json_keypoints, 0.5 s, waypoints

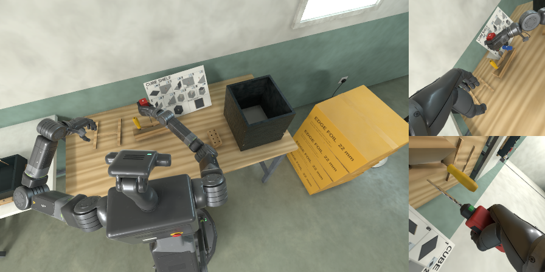R 680 64 1024, 99 13 -10, -14 98 -14, 0, tips 19 38 119, 20 51 121, 6 31 98, -10 35 107, -24 45 97. L 421 300 1153, 0 0 -100, -94 34 0, 48, tips 15 -16 124, 21 -78 125, 4 -79 125, -12 -78 122, -28 -80 109. Base. Camera -214 -154 2033, 51 -8 -86, -18 -98 -2
{"right": {"points": [561.6, 49.0, 1036.4, 681.5, 54.2, 1025.8, 678.7, 73.8, 1023.0], "thumb": [18.9, 37.9, 119.2], "index": [20.4, 50.9, 120.8], "middle": [5.5, 30.7, 97.9], "ring": [-10.2, 34.9, 106.5], "little": [-24.2, 45.4, 97.2]}, "left": {"points": [421.9, 300.1, 1273.0, 389.6, 311.8, 1153.1, 453.3, 288.7, 1152.9], "thumb": [15.0, -15.7, 124.5], "index": [21.2, -78.2, 125.3], "middle": [4.5, -78.7, 125.4], "ring": [-12.4, -78.5, 121.9], "little": [-27.5, -80.4, 108.9]}, "base": [0.0, 0.0, 0.000]}

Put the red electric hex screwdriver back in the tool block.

{"right": {"points": [565.4, 49.7, 1007.1, 685.2, 55.1, 995.8, 682.4, 74.7, 993.1], "thumb": [19.6, 69.3, 104.9], "index": [19.4, 34.0, 112.9], "middle": [6.3, 22.7, 83.1], "ring": [-10.2, 32.8, 104.6], "little": [-19.2, 36.4, 90.8]}, "left": {"points": [421.3, 299.7, 1273.4, 389.4, 311.4, 1153.5, 452.6, 288.4, 1153.3], "thumb": [14.6, -16.2, 124.7], "index": [21.4, -77.7, 125.3], "little": [-27.0, -80.6, 108.9]}, "base": [-0.1, 0.1, 0.000]}
